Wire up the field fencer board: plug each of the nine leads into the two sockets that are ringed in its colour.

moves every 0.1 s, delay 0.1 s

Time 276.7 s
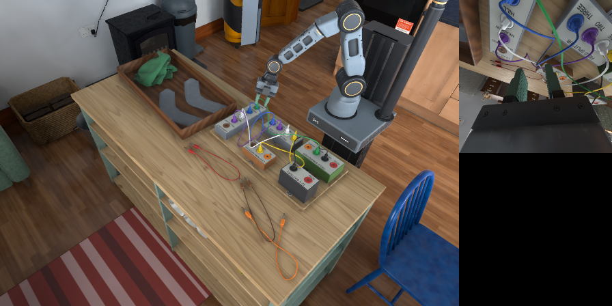C548 R538744552475596487596523486034e617642560

R450507483524483507500
R450507484524483507500
R450507484524483507500
R451510484524484507500
R451514484524484507500
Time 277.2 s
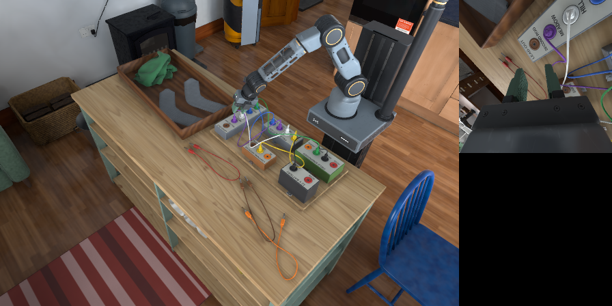C548 R511747542462591519590532528034e597653549

R453519484523484506500
R455523485522485506500
R456525486521485506500
R456526485521485506500
R456527485522485506500
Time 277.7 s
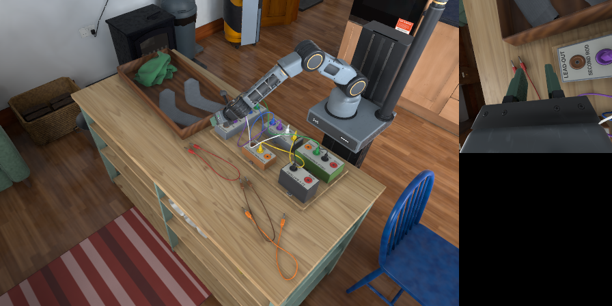C548 R485757533444572540574522564034e580674538

R458527486521486505500
R466528489517489504500
R476527492512492503500
R486521496507495502500
R492513499504497501500
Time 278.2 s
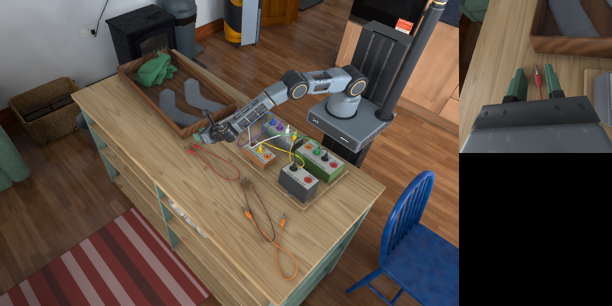C548 R466771526429553546556503583034e570704531

R496507501
R498503501501499500500
hold
R500501501
hold
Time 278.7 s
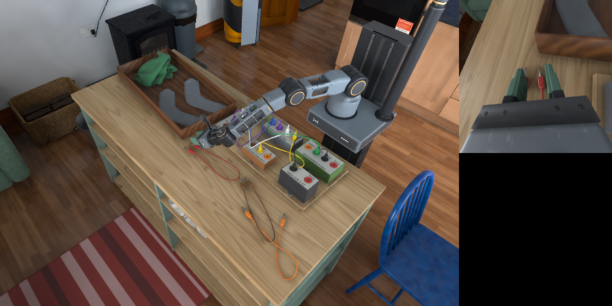C548 R463774525427550546553500585034e570710530

hold
R502515501
R503528502
R502529501
R501520500
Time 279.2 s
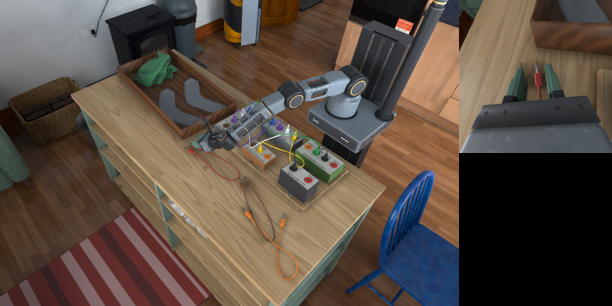C548 R464782526427550546553500585034e569714530

R500513500
R500510500
R500506500
hold
hold
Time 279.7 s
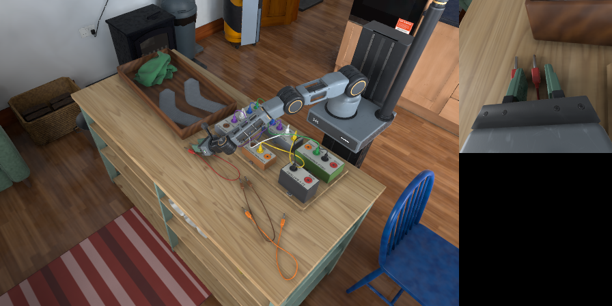C548 R464787526427550546553500585034e569721530

R500501500500500500466
hold
hold
hold
hold
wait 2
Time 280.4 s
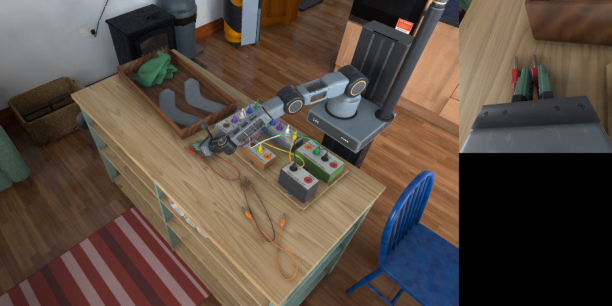C548 R464787526427550546553500585013e569721530

hold
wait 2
R501478499
R502456499498501500500
R507444498493505500500
R512448496488510499500
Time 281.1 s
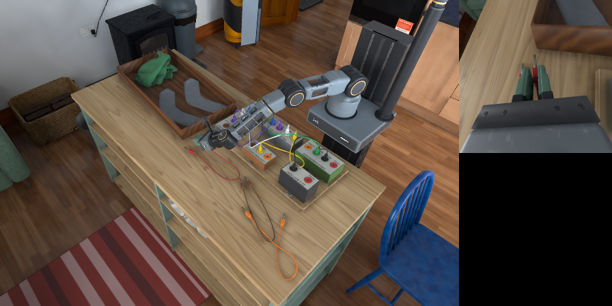C548 R465775525427551546554502584013e569711530

R515455493483514498500
R517462493480516498500
R517467493479517497500
R517471493478517496500
R516474492478516496500
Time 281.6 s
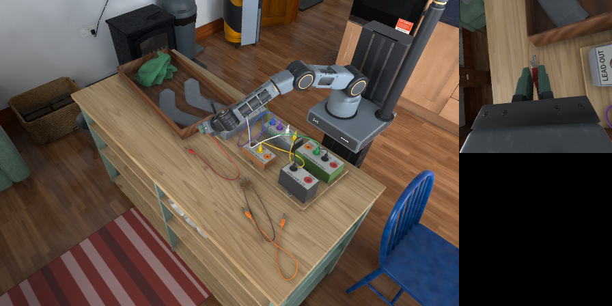C548 R473754522442569543575525562013e574689531

R516476493478516496500
R515477493478516495500
R514476493477515495500
R513477492477514495500
R514477492477514494500
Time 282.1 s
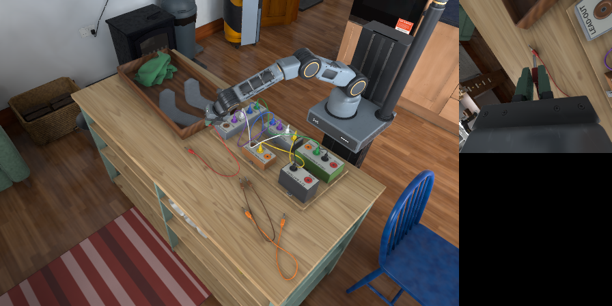C548 R481741517458587525590536524013e579678535

R514477491477513493500
R515476491477513492500
R515475491477513492500
R515474491477512492500
R516471490477511492500
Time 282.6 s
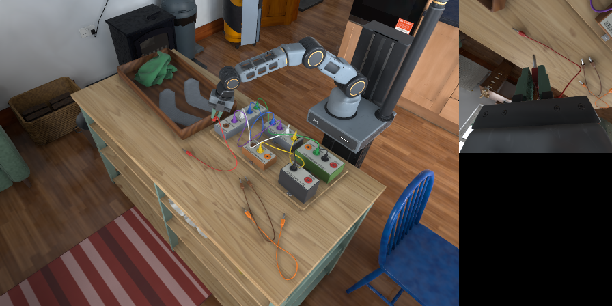C548 R489728512472596494595527487013e583669541

R518468489476511492500
R521465487477510491500
R525462485478509492500
R533467481484507492500
R540477478492505493500
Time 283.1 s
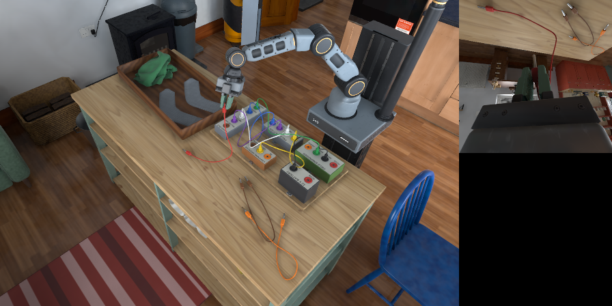C548 R501710505482589459593502463013e590659547

R544493475500507492500
R546508475506511491500
R545517475509515492500
R544518476510518495500
R544518476510521498500
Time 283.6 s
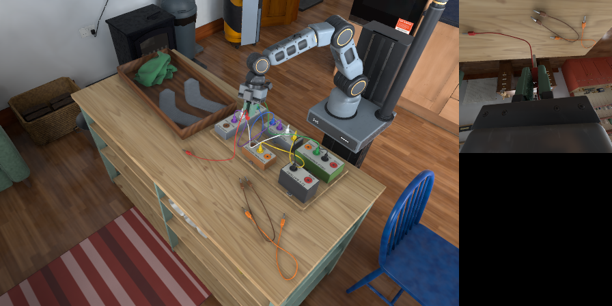C548 R524711492487594467582492444013e605649545

R542518477509523501500
R542518476507523504500
R542517475503522507500
R542517474499520509500
R542517474496518510500
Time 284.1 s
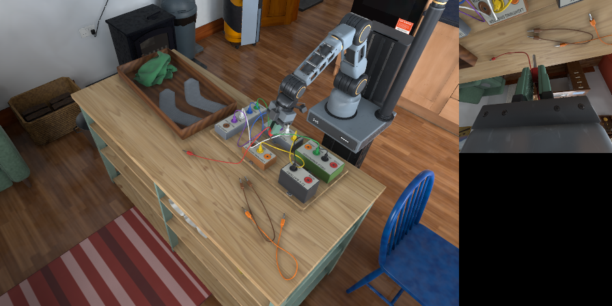C548 R547720479471595487553505416013e619644541

R542517474493514509500
R543517473491511507500
R544517472490508505500
R542518473491504503500
R541522474493501501500
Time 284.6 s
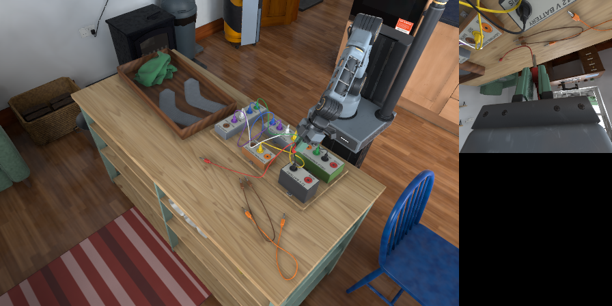C548 R571730464454587483534499406013e628643538

R538527477496499499500
R528533483500498498500
R516535491504498497500
R508527496505498497500
R504516498
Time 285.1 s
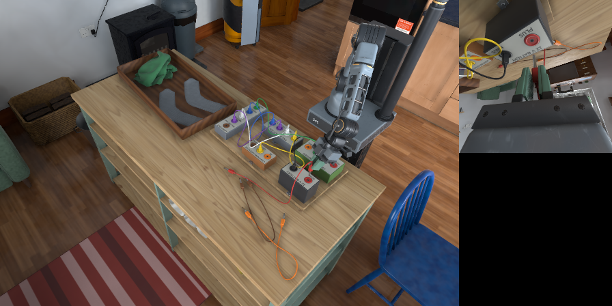C548 R586746455457588481536498407013e630647528

R502507500501499500500
R501503500501500500500
hold
hold
hold
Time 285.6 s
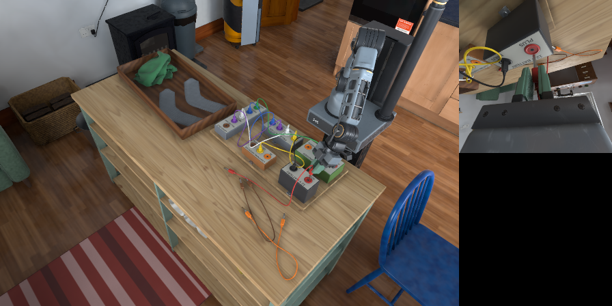C548 R587749455457589483537500407013e629648524

R499504501498500502500
R500508501497500504500
R501509501
R501508501
R500509500
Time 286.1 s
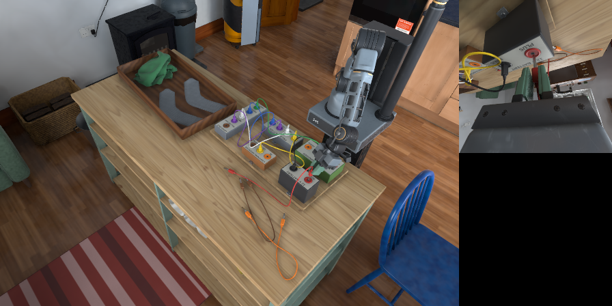C548 R587752455454587481537499407013e629649523

R499510500
R500509500500499500500
hold
hold
hold
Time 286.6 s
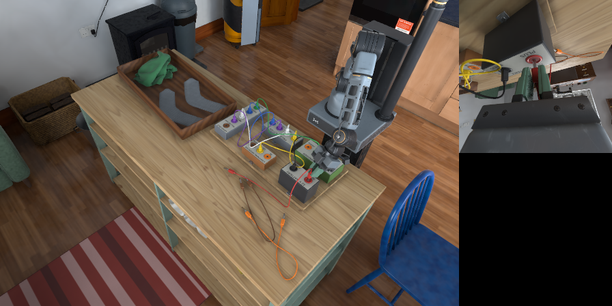C548 R586755456454587480538499407013e629650521

R500512500
R500523500
R500525499
R501523499
R501518499
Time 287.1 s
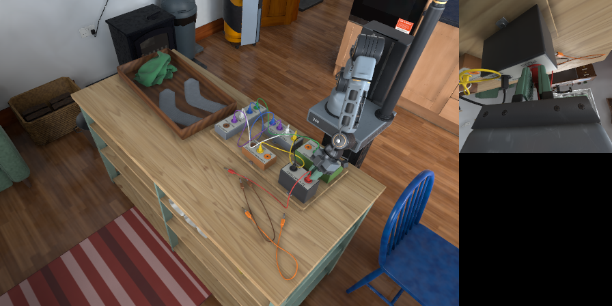C548 R586760456452586480537499407013e628652518

R501515500
R501509500
R501504500
R501503500
hold
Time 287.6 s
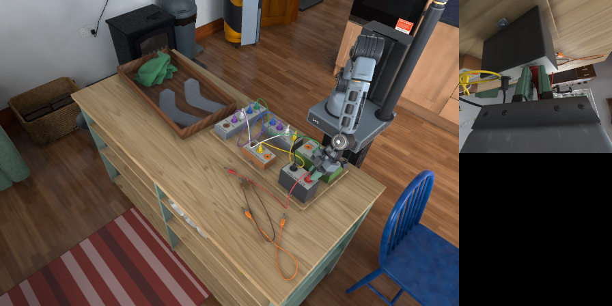C548 R586760456452586480537499407013e628653518

R501503499500500498500
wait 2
R501501499
R501498499
hold
R501499499500500499517
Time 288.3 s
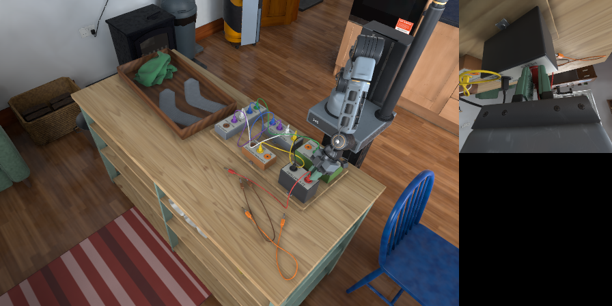C548 R586760456454586481537499407013e628653518

hold
hold
hold
hold
hold
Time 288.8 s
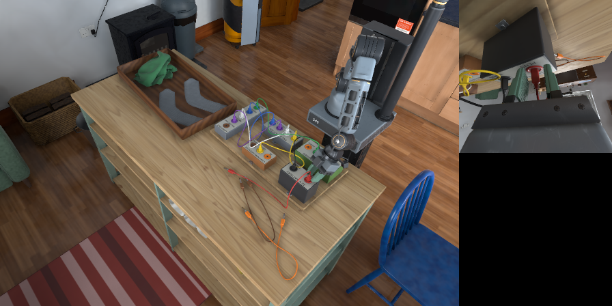C548 R587760455454587481537499407030e628653518

hold
hold
R504479503500499501504
R506458506502497502500
R492453508507491506500
R472462507512485510500
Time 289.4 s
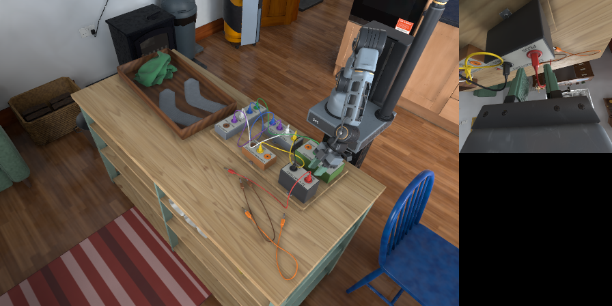C548 R588748457453586481541502409033e630648524

R457471506516482513500
R452475508519481514500
R450479510523479514500
R449484511526479513500
R449490514529479511500
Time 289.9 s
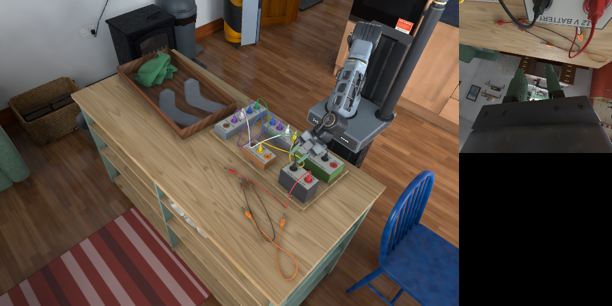C548 R564734461439579490565542436034e627646529

R451496516532479509500
R454503518533480507500
R457510518534481505500
R459518519535482502500
R462523519536482499500
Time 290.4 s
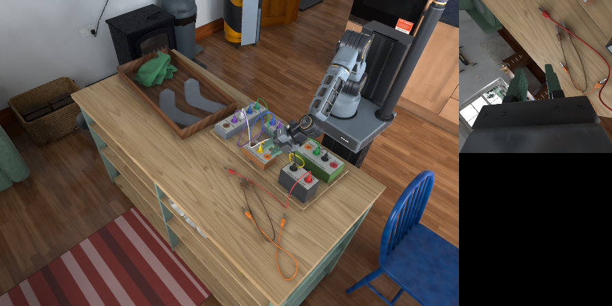C548 R539735471430571510571571498034e617652524

R464529519536482497500
R465533519536483495500
R466537518535484494500
R467539516534484493500
R469541514533484492500
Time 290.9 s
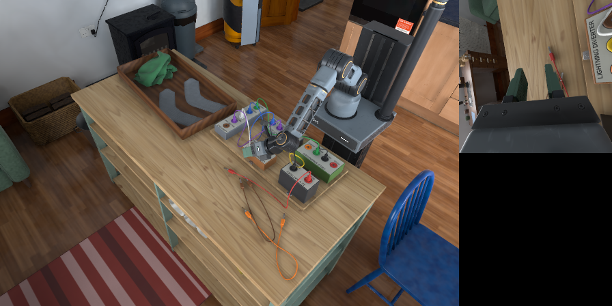C548 R520752481429563532566543561034e602666515

R470541513530486491500
R475540510524489493500
R483535505516492496500
R491526503509495497500
R495516501505497499500
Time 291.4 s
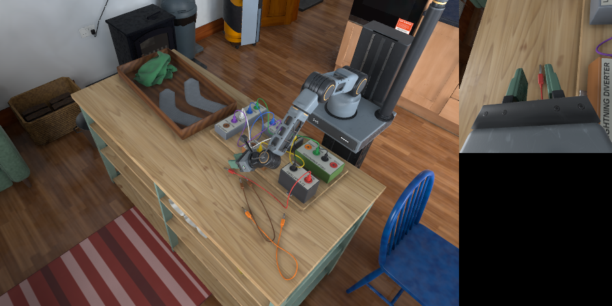C548 R507772486429555544554503584034e590688509

R498507500
R500503500501500500500
hold
hold
R501515500500504500500
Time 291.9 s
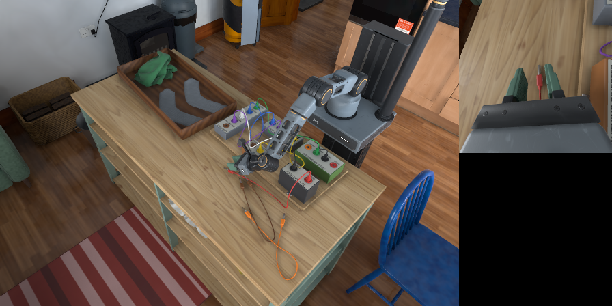C548 R506774486429554545553500585034e588692509

R501528500500508500500
R501530500500506499500
R500521500
R500511501
hold
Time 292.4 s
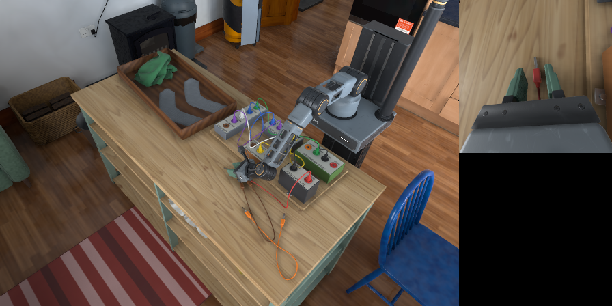C548 R506786486433555550560499580034e587703506

hold
hold
hold
R499500500501501503500
R499500500503501505500
